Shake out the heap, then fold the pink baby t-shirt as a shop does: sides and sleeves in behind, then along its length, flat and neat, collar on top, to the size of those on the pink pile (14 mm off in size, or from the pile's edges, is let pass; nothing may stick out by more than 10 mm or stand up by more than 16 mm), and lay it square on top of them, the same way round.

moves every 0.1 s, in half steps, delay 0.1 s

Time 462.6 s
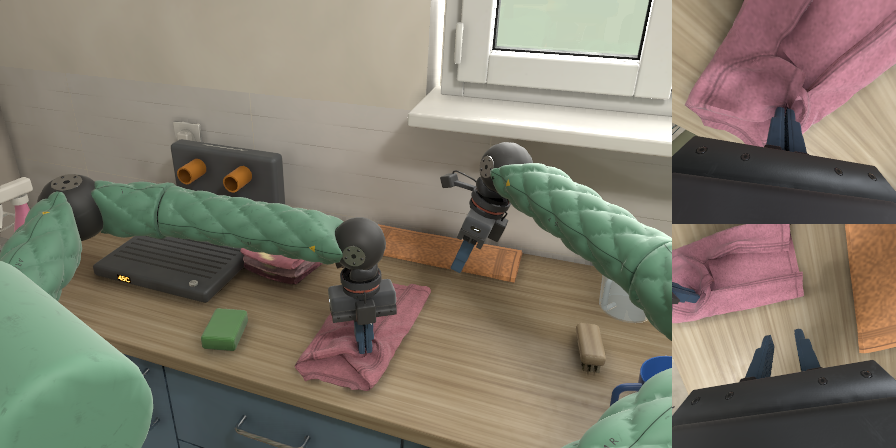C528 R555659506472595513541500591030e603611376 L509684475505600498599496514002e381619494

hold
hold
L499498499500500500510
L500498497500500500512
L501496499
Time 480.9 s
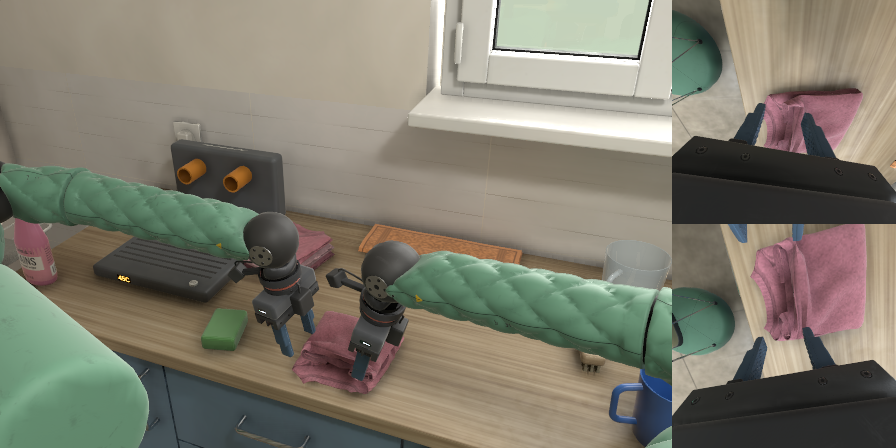C528 R508674454482596524538484591051e610605358 L480675469515598509558484580051e349608488

R496522496507494505500 L497524497506504503500
R496524496506494503500e507522499 L497524497503504503500
R496524496503496503500e503516506 L497524497501504501500e511510503
R496522496 L497524497501502501500e508512506
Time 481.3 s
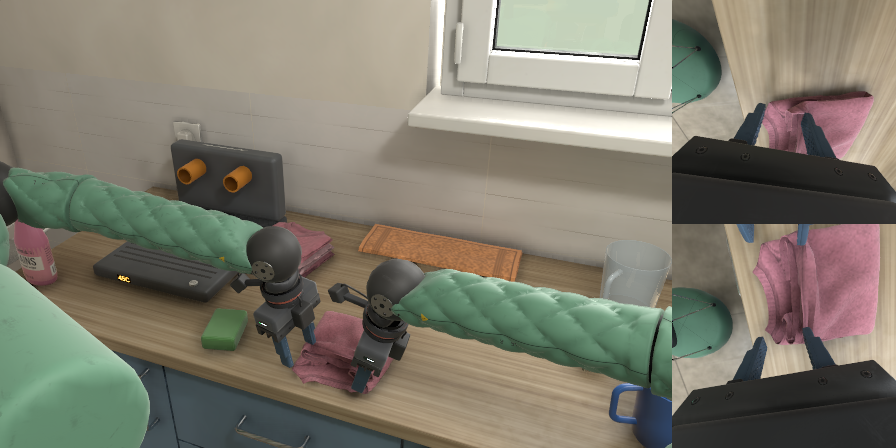C528 R507680454479594526534482592051e612610357 L480681469513599511561483577051e350610489

R496522496 L496522493e508516506
R496522496 L493522490e505518506
R496516496 L495514491
R497510494 L495508491
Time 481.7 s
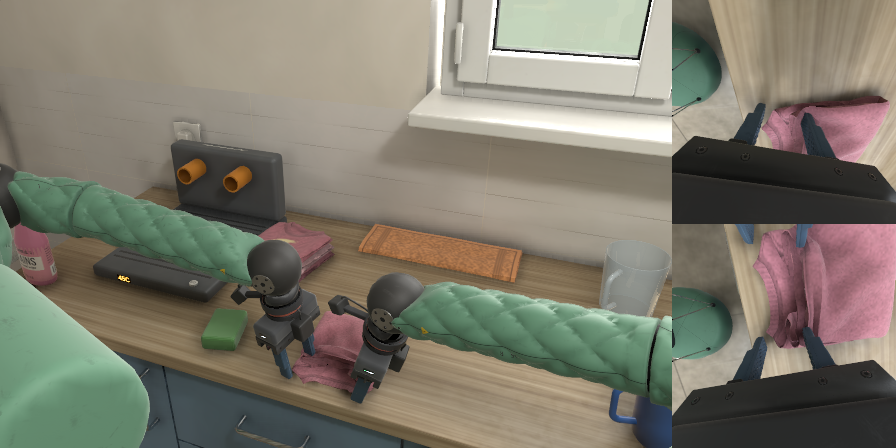C528 R507685453478594526534482592051e612612357 L479686468512599511562483577051e351611489

L496504493
R499500499500500500503 L496500496500500500503
R499500499500500500503
L497502497
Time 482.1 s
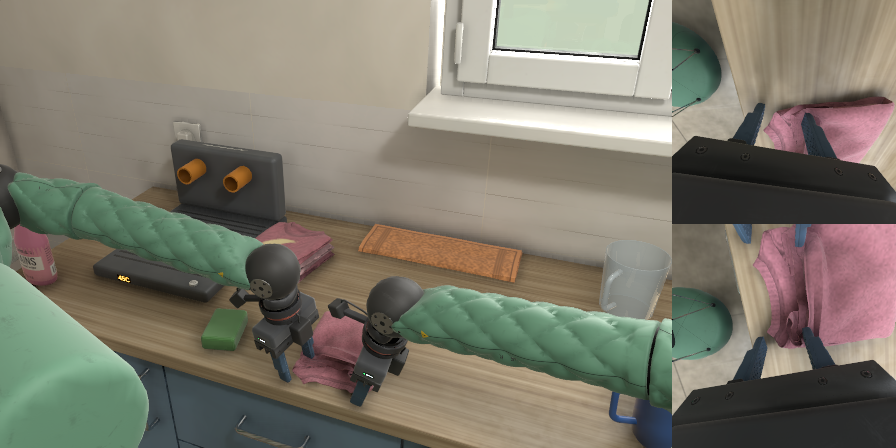C528 R507686453478594526534482592051e612612357 L479686467513599512562483577053e351612490

hold
hold
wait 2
R499500499501500499497 L499502499500500500497
R500500500501500499490 L500500500501500499490
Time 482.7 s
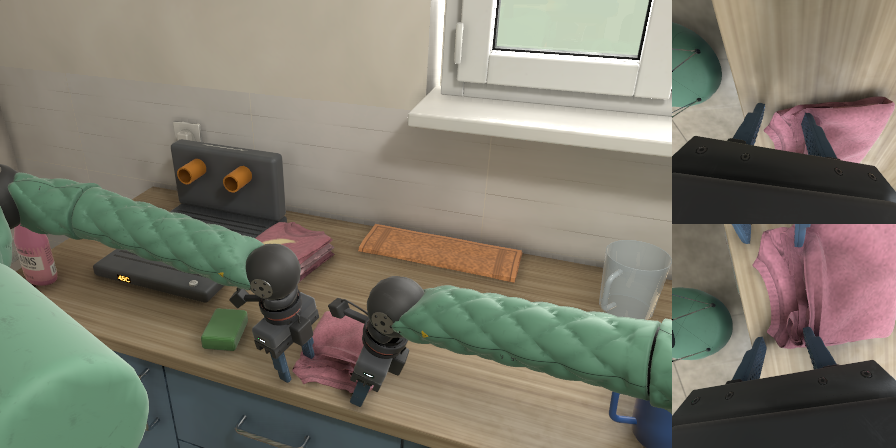C528 R507686453478594526534483592050e612612357 L479686467512599512562483577053e351612490

R503500506 L504500504
R501498507501500499493 L505498506501498499493
R501498510503500497500 L504498507503500497500
R501496507504500499494 L503498506503500497494
